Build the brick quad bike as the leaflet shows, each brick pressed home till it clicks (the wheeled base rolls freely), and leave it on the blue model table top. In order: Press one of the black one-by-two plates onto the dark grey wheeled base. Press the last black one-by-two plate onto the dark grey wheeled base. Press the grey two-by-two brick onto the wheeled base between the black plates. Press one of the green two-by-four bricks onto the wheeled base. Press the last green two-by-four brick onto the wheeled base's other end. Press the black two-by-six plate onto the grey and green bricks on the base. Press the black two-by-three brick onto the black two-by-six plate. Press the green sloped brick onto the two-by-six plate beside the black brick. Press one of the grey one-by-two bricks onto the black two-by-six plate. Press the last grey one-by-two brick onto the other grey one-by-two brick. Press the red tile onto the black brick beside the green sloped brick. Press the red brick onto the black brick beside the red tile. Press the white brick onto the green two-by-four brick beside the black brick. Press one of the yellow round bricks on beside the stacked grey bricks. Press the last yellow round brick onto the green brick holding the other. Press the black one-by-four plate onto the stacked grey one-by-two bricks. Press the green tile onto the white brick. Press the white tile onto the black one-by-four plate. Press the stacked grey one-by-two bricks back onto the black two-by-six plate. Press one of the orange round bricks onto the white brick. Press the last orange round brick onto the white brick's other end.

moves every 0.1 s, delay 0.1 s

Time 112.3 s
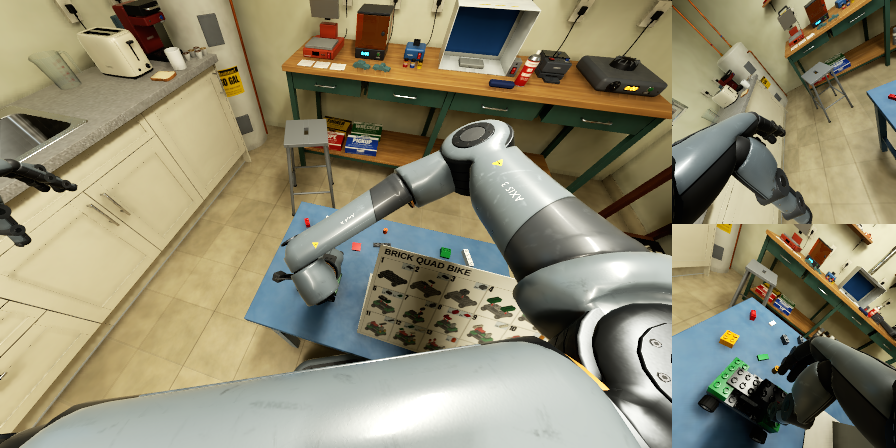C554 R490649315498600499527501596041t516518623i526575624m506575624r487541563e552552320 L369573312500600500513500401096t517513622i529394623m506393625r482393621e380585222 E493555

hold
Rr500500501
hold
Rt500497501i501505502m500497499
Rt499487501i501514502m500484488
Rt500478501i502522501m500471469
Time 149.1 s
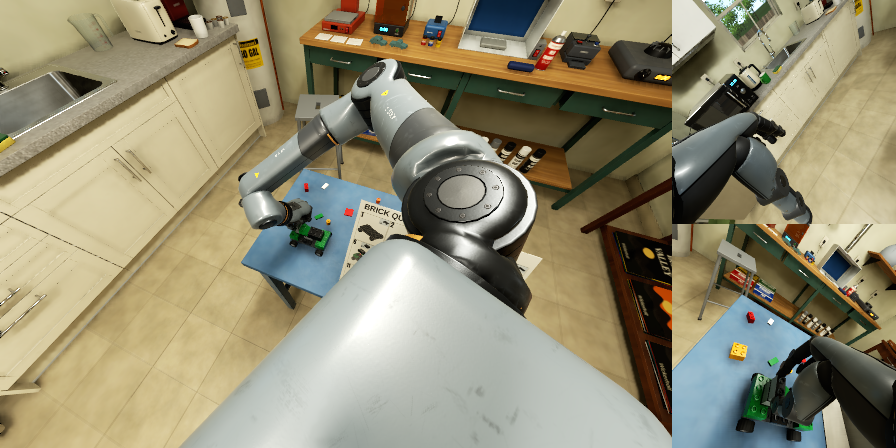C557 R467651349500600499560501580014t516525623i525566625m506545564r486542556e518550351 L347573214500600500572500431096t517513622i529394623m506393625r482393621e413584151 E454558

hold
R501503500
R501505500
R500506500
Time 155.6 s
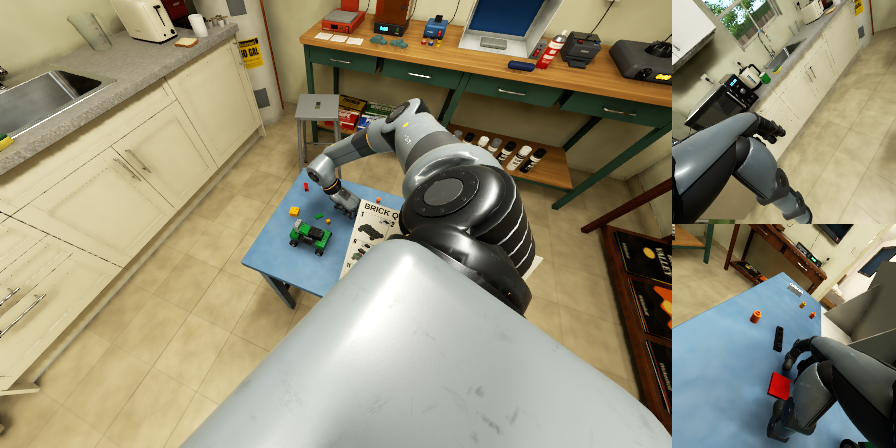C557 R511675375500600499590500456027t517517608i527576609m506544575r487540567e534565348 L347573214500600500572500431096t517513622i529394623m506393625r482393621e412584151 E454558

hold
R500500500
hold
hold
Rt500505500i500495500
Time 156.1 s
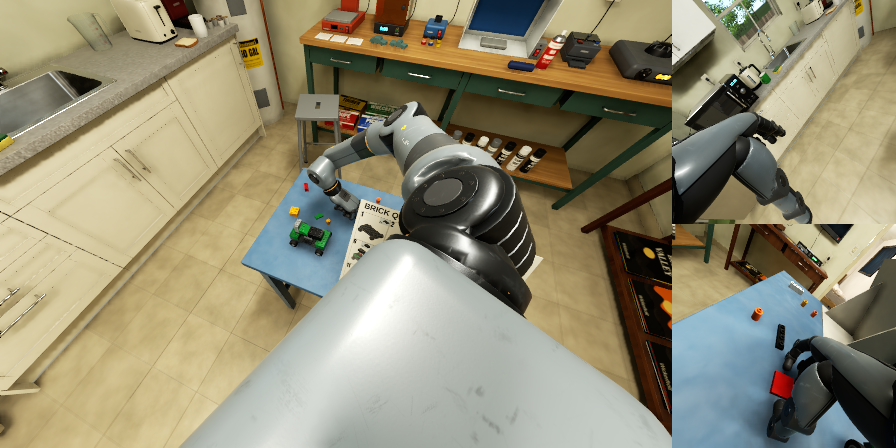C557 R511676375500600499590500456027t517517608i527576609m506544575r487540567e534566348 L347573214500600500572500431096t517513622i529394623m506393625r482393621e412584152 E454558

hold
hold
Rt500503500i500495500
hold
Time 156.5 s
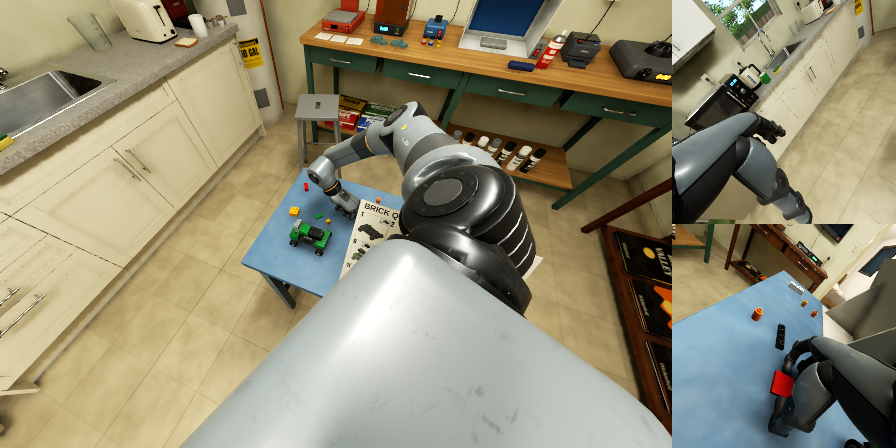C557 R511676375500600499590500456020t517521608i526571609m506544575r487540567e534566348 L347573214500600500572500431096t517513622i529394623m506393625r482393621e412584151 E454558

Ri500495500
Rt500502500i500495500
Rt500499500i500499500
Rt501503498i500497498m500500498r500500498
Rt501508497i500494496m500500497r500500497
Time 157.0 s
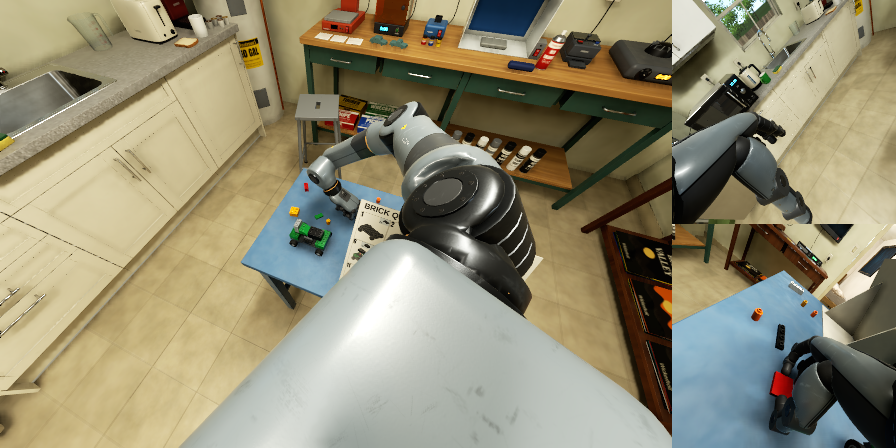C557 R511676375500600499590500456017t517522608i526566609m506544575r487540567e534566348 L347573214500600500572500431096t517513622i529394623m506393625r482393621e412584152 E454558

R500496500t501509497i500492496r500500497
R500488500t500509498i499490497m500500497r500500497
R498480498500497500500m500500497r500500497
R493473493500492500500t501509497i499490496m500500497r500500497
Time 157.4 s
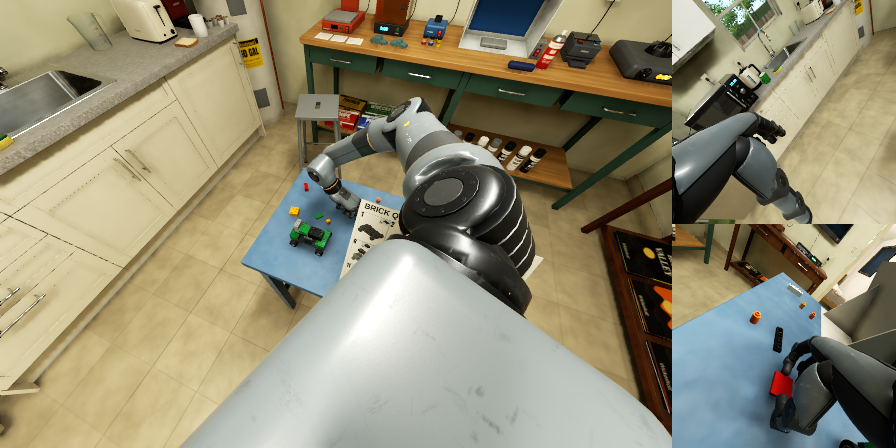C557 R511673375500600499590500457014t517524608i526566609m506544571r487540563e535565348 L347573214500600500572500431096t517513622i529394623m506393625r482393621e412584151 E454558

R488473487500486500500m500500497r500500497
R485479483500478499500
R483485482500473499500m500500497r500501497
R482488482500472500500
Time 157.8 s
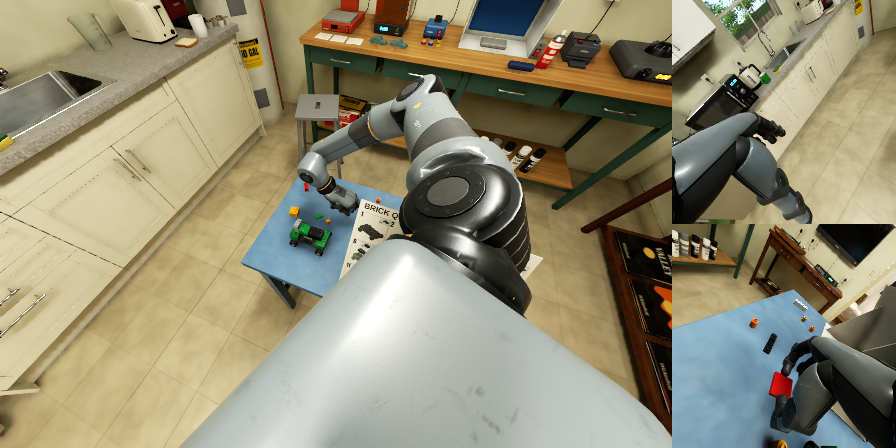C557 R506664370500600500597500476014t517524608i526566609m506544568r487540560e537556350 L347573214500600500572500431096t517513622i529394623m506393625r482393621e412584152 E454558

R481489481500472500500m500500497
R482489480500473499500r500501499
R481489480500472499500
R481489480500472500500m500501498r500501499
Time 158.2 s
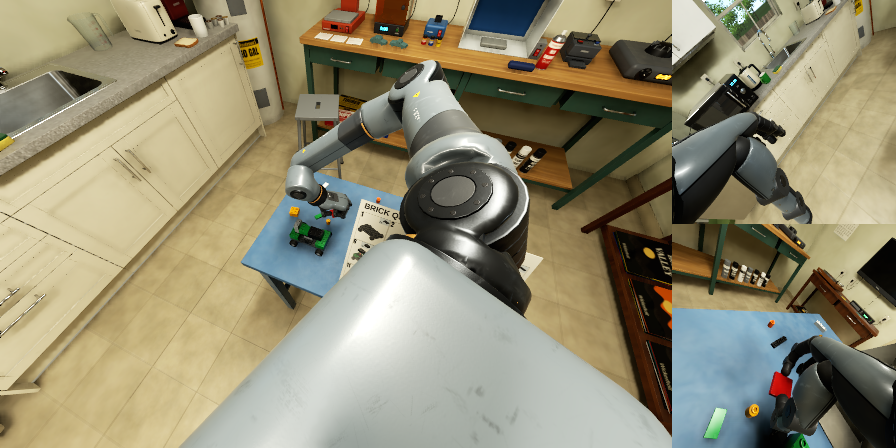C557 R498658362500600500598500517014t517524608i526566609m506544565r487542557e535551351 L347573214500600500572500431096t517513622i529394623m506393625r482393621e412584151 E454558

R482490480500472500500
R482490480500472500500
R481490480500473500500
R481491479500473500500e488491501
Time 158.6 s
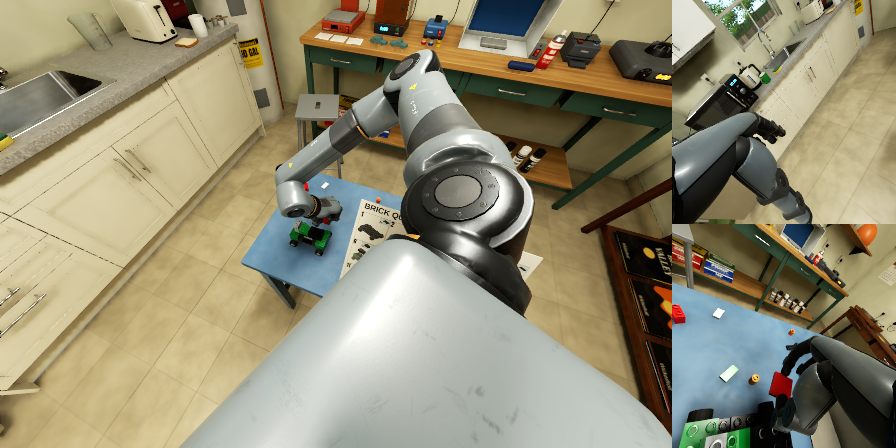C557 R490654353500600500582500557015t517524608i526566609m506545563r486542557e532547351 L347573214500600500572500431096t517513622i529394623m506393625r482393621e412584152 E454558

R481493480501476500500
R483497482500482500500
R487502486500489500500
R494506493
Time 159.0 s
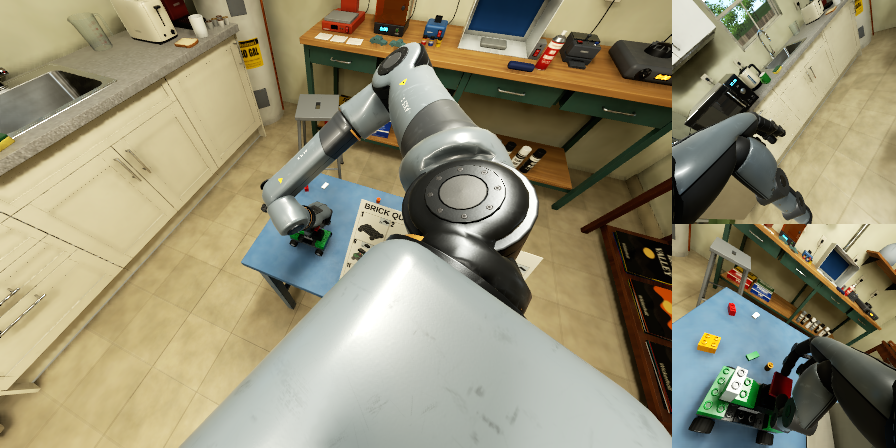C557 R482651344500600500556500583015t517524608i526566609m506545563r486543556e527545352 L347573214500600500572500431096t517513622i529394623m506393625r482393621e412584152 E454558

R499507498500499500500
R500505500
R500503500
hold
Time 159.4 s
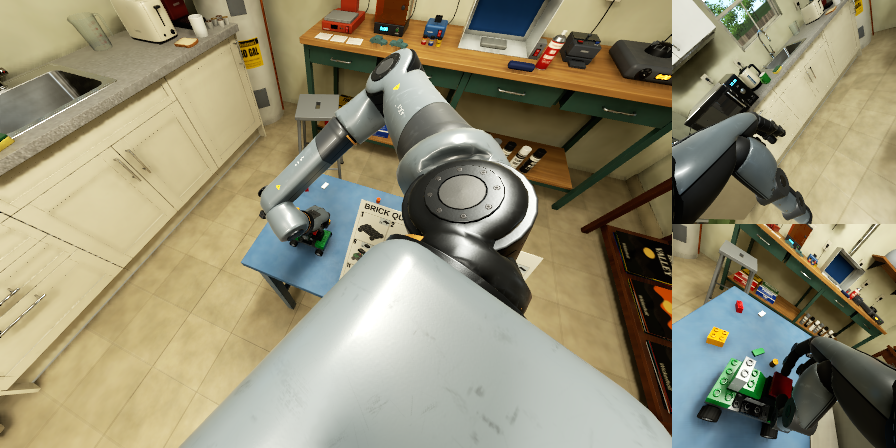C557 R481654343500600500554500584015t517524608i526566609m506545563r486543556e525547351 L347573214500600500572500431096t517513622i529394623m506393625r482393621e412584151 E454558

hold
hold
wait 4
R500501501496499499500
R500503502493499499500
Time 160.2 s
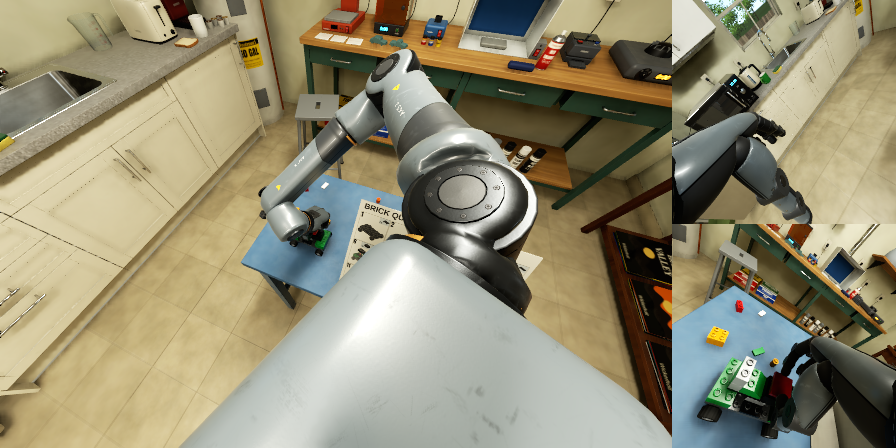C557 R481654343500600500554500584015t517524608i526566609m506545563r486543556e525547351 L347573214500600500572500431096t517513622i529394623m506393625r482393621e412584152 E454558

R501503502495499499500
R501503500
R500503500
R500502500
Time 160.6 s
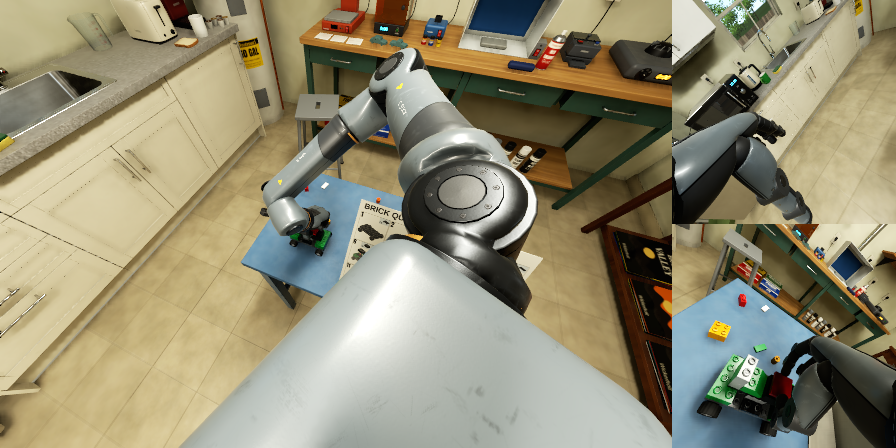C557 R481655343501600493553505584015t517524608i526566609m506545563r486543556e526547351 L347573214500600500572500431096t517513622i529394623m506393625r482393621e412584151 E454558

R500502500
hold
hold
R501502500499500500500
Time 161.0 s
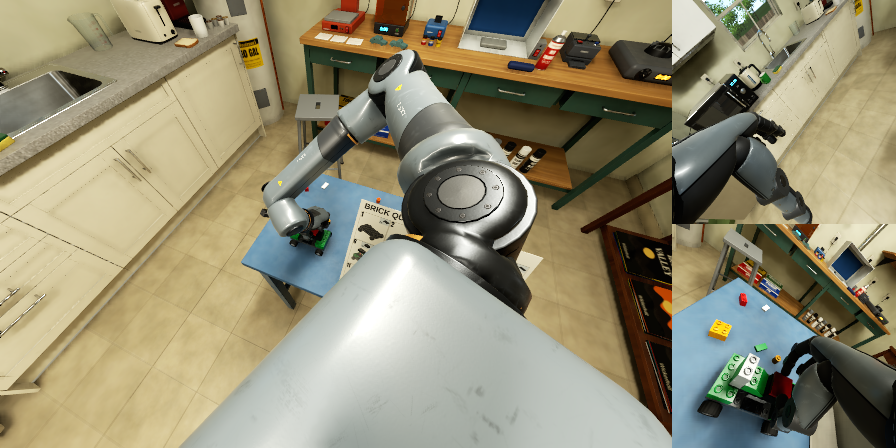C557 R481656344501600493553505584015t517524608i526566609m506545563r486543556e526547352 L347573214500600500572500431096t517513622i529394623m506393625r482393621e412584152 E454558

hold
R500501500
hold
Rt501505498i499495498
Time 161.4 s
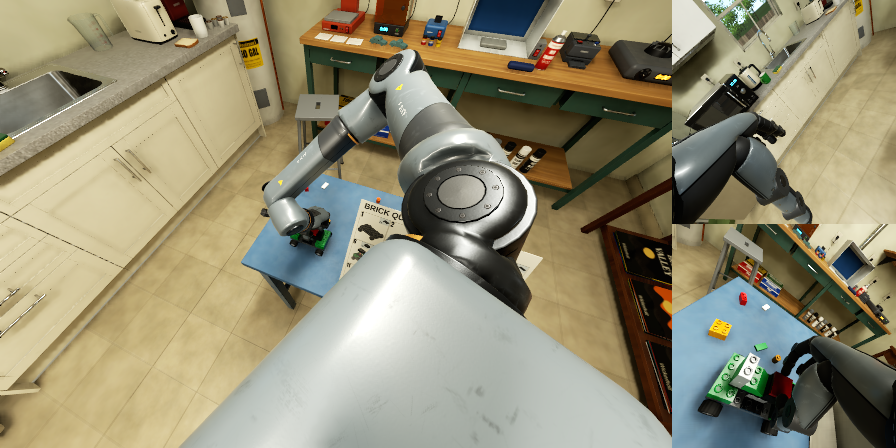C557 R481656344501600493553505584015t517524608i526566609m506545563r486543556e526547352 L347573214500600500572500431096t517513622i529394623m506393625r482393621e412584152 E454558

Rt500500499i500499500
R500500500t500499500i500501500
Rt500498500i500502500
R500499500t500497500i500503500
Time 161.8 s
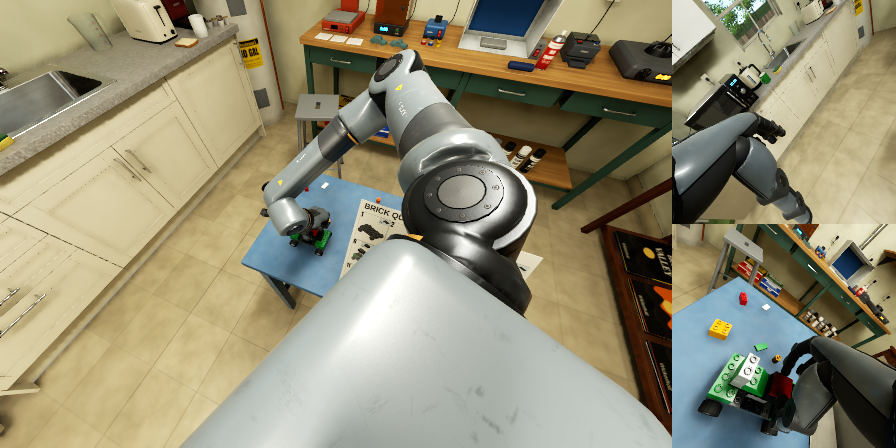C557 R481656344501600493553505584015t517524608i526566609m506545563r486543556e526547352 L347573214500600500572500431096t517513622i529394623m506393625r482393621e412584152 E454558

R500496500t500496500i500503500
R500495498t500495500i500506500m500499504r500499504
R498495494m500500506r500498506
R496497488m500501507r500498508
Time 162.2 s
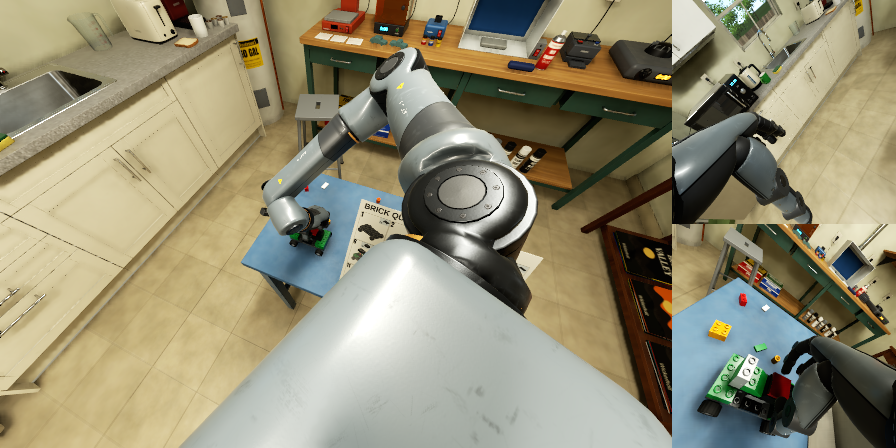C557 R481655343501600493553506584021t517520608i526570609m506544564r487542557e526547352 L347573214500600500572500431096t517513622i529394623m506393625r482393621e412584151 E454558

R494498482m500500506
R494501483t501500500i500501500m500500505r500500504
R497505491m500499504
R499507498
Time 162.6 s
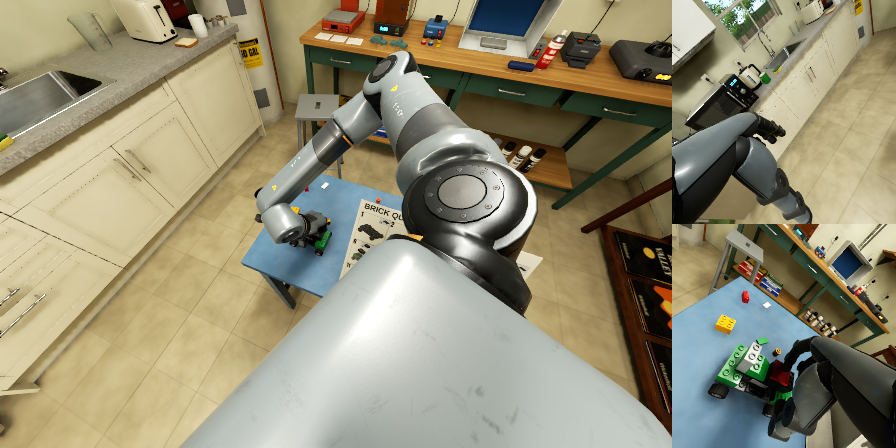C557 R479654338501600493553506584025t517518608i526574609m506544571r487540565e523548351 L347573214500600500572500431096t517513622i529394623m506393625r482393621e412584151 E454558

R501507500r500500501
R501508500m500500501
R501510500i500501502
R500509500
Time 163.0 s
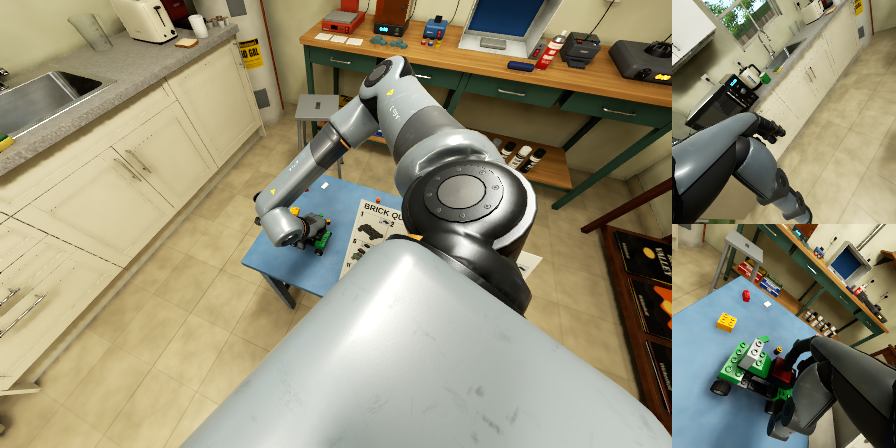C557 R478655337501600494554505584025t517518608i526573607m506544574r487540567e522550351 L347573214500600500572500431096t517513622i529394623m506393625r482393621e412584152 E454558

hold
Ri500503504
hold
Ri500503505
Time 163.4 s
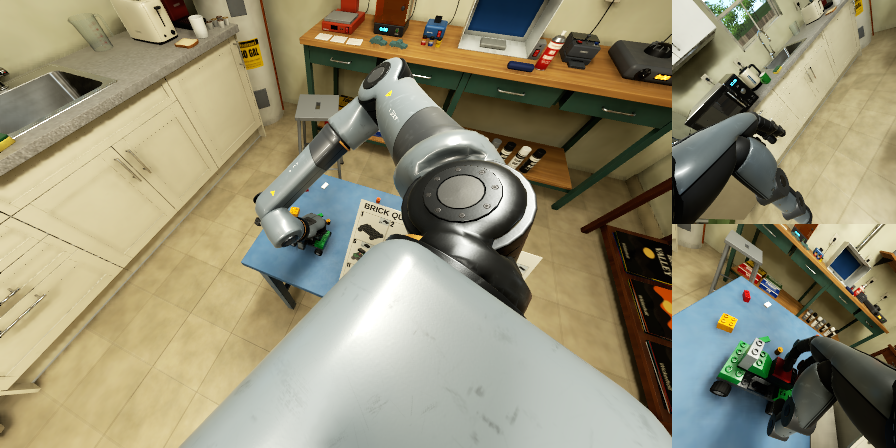C557 R478656338501600494554504584024t518518608i526573606m506544575r487540567e521550351 L347573214500600500572500431096t517513622i529394623m506393625r482393621e412584152 E454558

R501504498i500504505
R501494498
R501485499i500504505
R500482501i500502502
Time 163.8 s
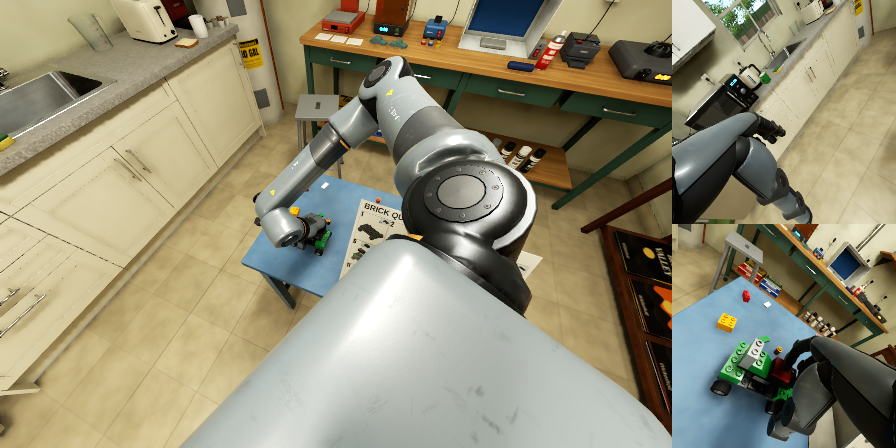C557 R478654337501600494553505584026t518518608i527575610m506544575r487540567e522549351 L347573214500600500572500431096t517513622i529394623m506393625r482393621e412584152 E454558

R500485500i500498498
R501489500i500497497
R501492500
R500496500
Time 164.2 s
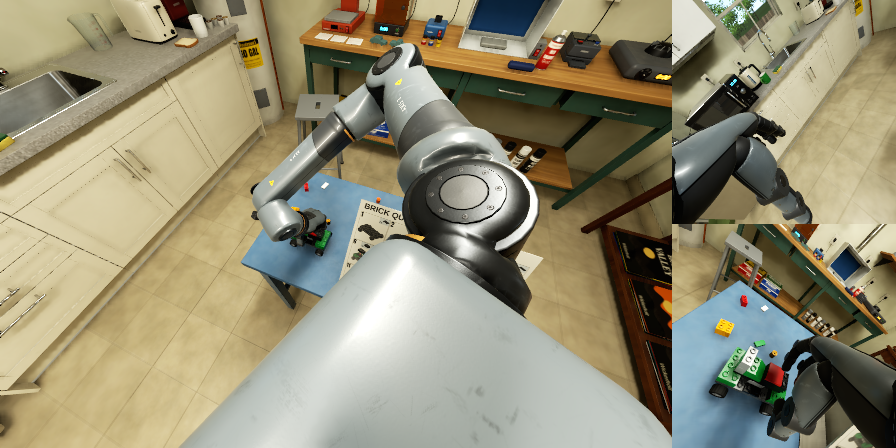C557 R479648337501600493553505584025t518518608i527575610m506544575r487540567e525545352 L347573214500600500572500431096t517513622i529394623m506393625r482393621e412584152 E454558

hold
R500500500
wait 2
Rt499498504i500504506
Rt499490512i501514514
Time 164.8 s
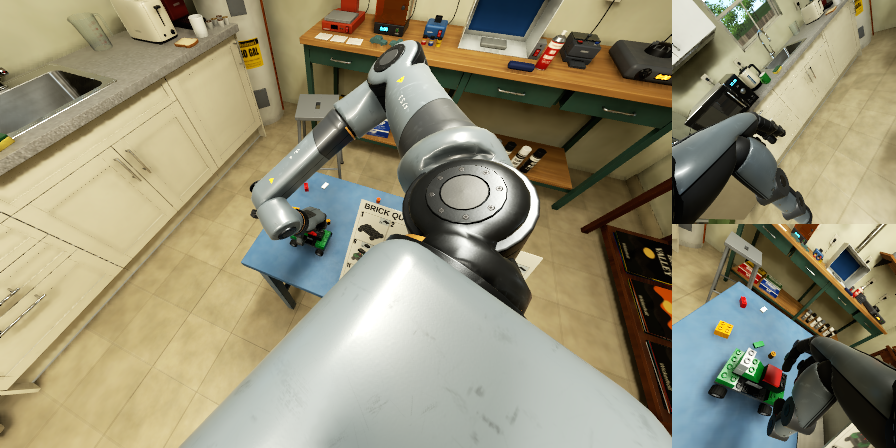C557 R479647337501600493553505584025t517518608i526574610m506544575r487540567e525544352 L347573214500600500572500431096t517513622i529394623m506393625r482393621e412584152 E454558

Rt499478515i502525514
Rt500474510i502522508
hold
Rt501491499i501506499
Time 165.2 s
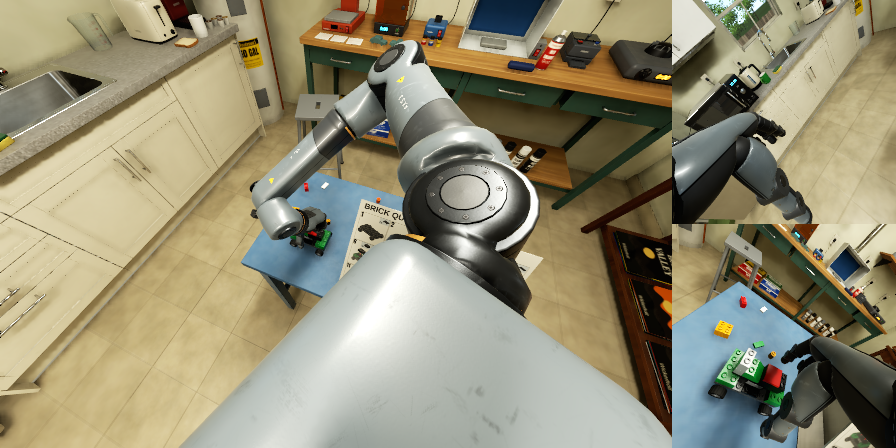C557 R479647337501600493553506584063t516494623i529601625m506544575r487540567e525544352 L347573214500600500572500431096t517513622i529394623m506393625r482393621e412584151 E454558

Rt500496499
hold
R500500501t500501500i500498500
R499497506t500507501i499492501
R498493514501499500500t500510501i499489500
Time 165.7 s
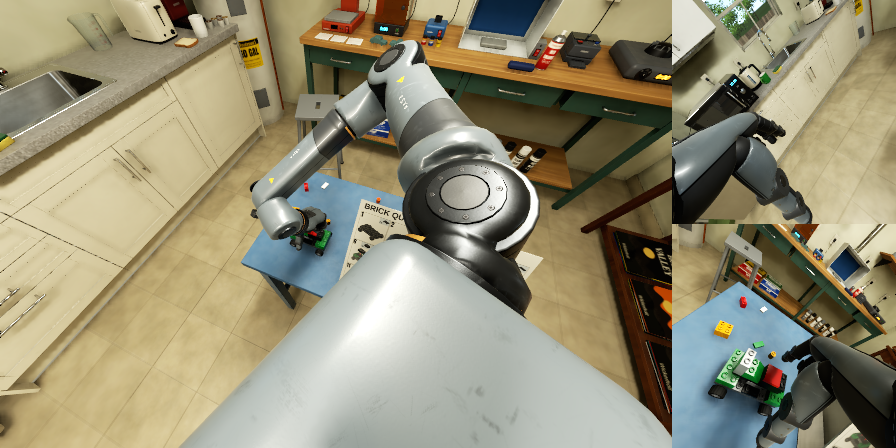C557 R479647337501600493553506584067t517489622i529601625m506544575r487540567e525544352 L347573214500600500572500431096t517513622i529394623m506393625r482393621e412584152 E454558

R496493526501496500500t500513501i499491499
R495496537501493500500t500513500
R494498549501490500500t500513500i499494499
R492498557501489501500t500513500i499490500
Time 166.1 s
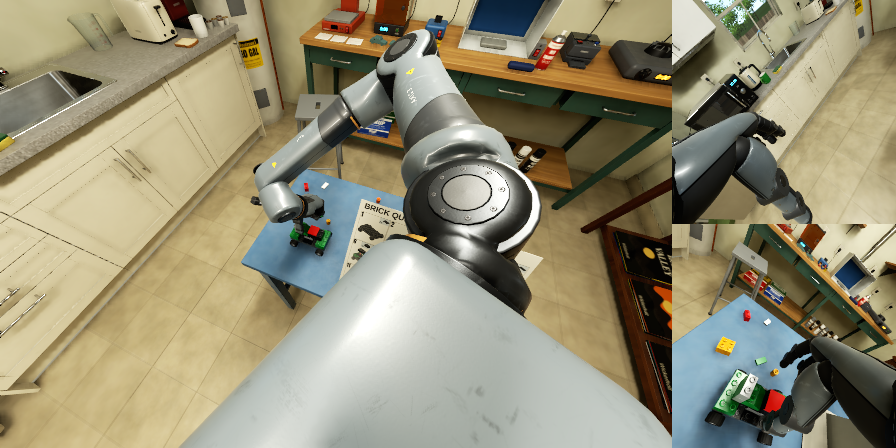C557 R477645350502600494547504588046t517504624i527589625m506544575r487540567e528541352 L347573214500600500572500431096t517513622i529394623m506393625r482393621e412584152 E454558

R492499561502488501500t500506500i499488500
R492499562502488501500t500504500i500495500
R491499563502488501500i500495500
R491500562502488501500
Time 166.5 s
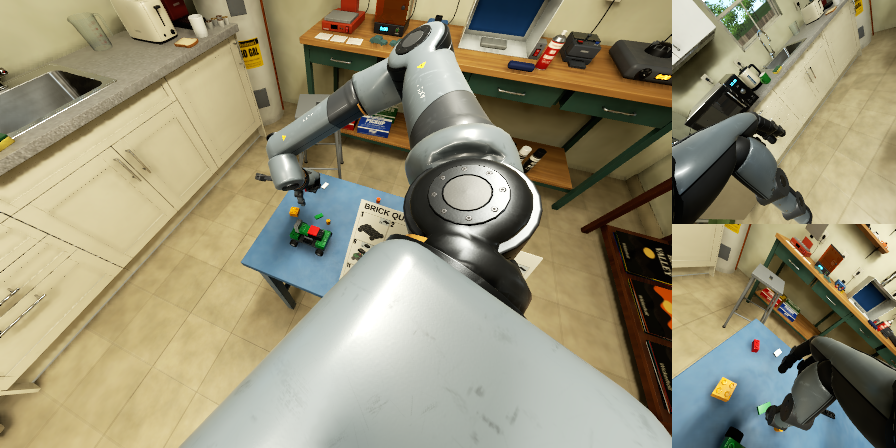C557 R474645372502600496533503594032t517513623i526579625m506544575r487540567e532539351 L347573214500600500572500431096t517513622i529394623m506393625r482393621e412584151 E454558

R492506560502488501500t500502500e493506501
R492513557502488502500t499500500i500498500e489511501
R494524544502489502500t500505500i499494499m500500499r500500499
R496533528502491501500t500502500i500500499m500499500r500499500
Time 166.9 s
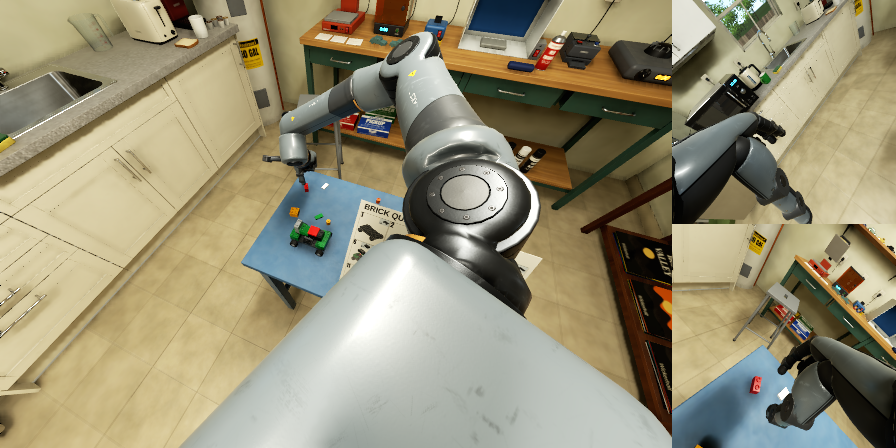C557 R470649401501600498514501599029t517515624i526576625m506544575r487540567e530542352 L347573214500600500572500431096t517513622i529394623m506393625r482393621e412584151 E454558

R497533515502493501500i500501500m500500501r500499500
R498529506501495501500i500503501m500500501r500500501
R500521501
R500514500
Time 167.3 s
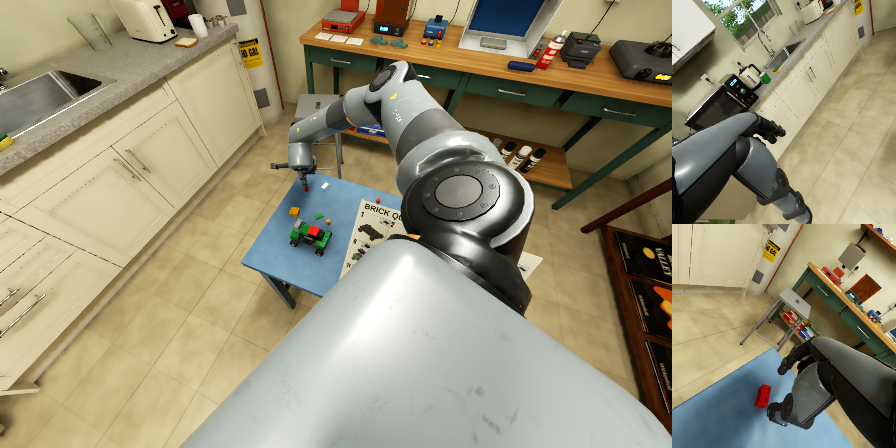C557 R469662407501600499504501600027t517517624i526576625m506544575r487540567e524551351 L347573214500600500572500431096t517513622i529394623m506393625r482393621e412584151 E454558

R500508500
R500506499
hold
hold
